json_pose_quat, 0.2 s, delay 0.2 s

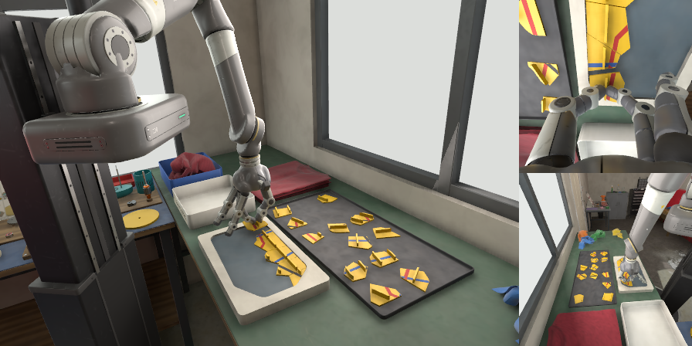R 260 294 69, 0 0 -100, -82 -57 0, 0, tips 0 -11 175, 30 99 175, 0 10 177, -30 115 166. Base. Camera 470 -570 560, -20 91 -36, 98 18 -8
{"arm": {"position": [0.260, 0.294, 0.069], "rotation": [0.000, 0.886, -0.463, 0.000], "gripper": 0.000, "thumb": [0.000, -0.011, 0.175], "index": [0.030, 0.099, 0.175], "middle": [0.000, 0.010, 0.177], "ring": [-0.030, 0.115, 0.166]}, "base": [0.000, 0.000, 0.000]}

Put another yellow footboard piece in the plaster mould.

{"arm": {"position": [0.261, 0.294, 0.065], "thumb": [0.000, 0.003, 0.168], "index": [0.030, 0.104, 0.173], "middle": [0.000, -0.014, 0.165], "ring": [-0.030, 0.119, 0.163]}}
